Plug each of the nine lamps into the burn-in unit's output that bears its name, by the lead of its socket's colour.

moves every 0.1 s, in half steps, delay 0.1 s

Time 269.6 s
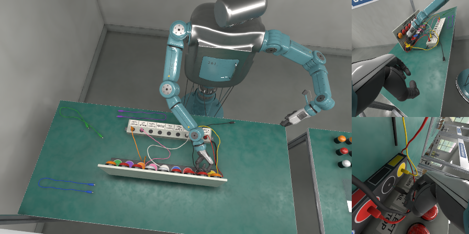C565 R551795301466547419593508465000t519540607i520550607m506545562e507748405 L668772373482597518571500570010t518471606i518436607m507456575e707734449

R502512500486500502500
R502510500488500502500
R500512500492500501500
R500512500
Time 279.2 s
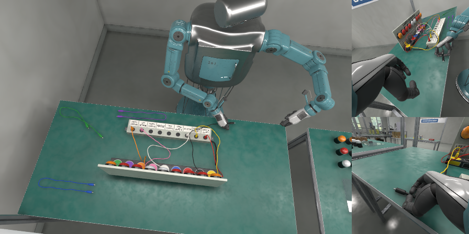C565 R602821387560580508513500401000t519539602i520554603m507543570e507778443 L668772373482597518571500570010t518471606i518436607m507456575e707734449

Rt502518490i503485492m500500497
Ri503484491m500500497
Rt502519488i504483490m500500497
Rt502520486i504481488m500500497
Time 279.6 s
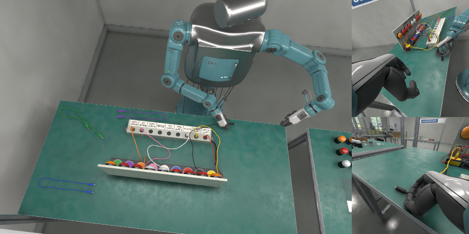C565 R602821387560580507513499401000t519541604i519554605m507544566e507778443 L668772373482597518571500570010t518471606i518436607m507456575e707734449

hold
R500494500t502521485i504480487m500501498
R500470500i505480486e490494488
R500434498i504480486
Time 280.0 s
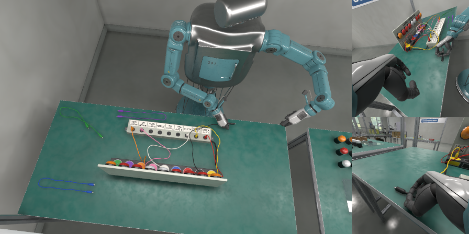C565 R602819386559580508513500401000t519540606i519553607m507544563e506777442 L668772373482597518571500570010t518471606i518436607m507456575e707734449

R498400500t502519488i504483489m500501498
R500380500t501515491i503486492
R500370500t501513492i503488493e501482457
R498366498t501516489i503486490e505476446
